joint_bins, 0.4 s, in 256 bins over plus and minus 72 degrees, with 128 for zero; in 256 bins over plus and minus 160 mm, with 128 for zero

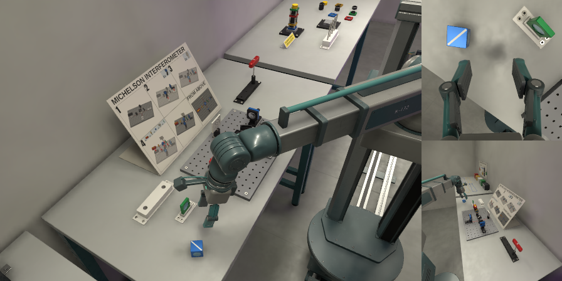R joints 35 92 87 87 -6 -75 12, 606 -421 94, 17 -24 -96, -73 -69 5, 53. Torso joints 685. Base. Camera 988 -131 800, -61 -41 -68, -51 86 -6

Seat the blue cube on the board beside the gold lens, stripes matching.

123 124 140 140 125 131 146 140 128 128 128 128
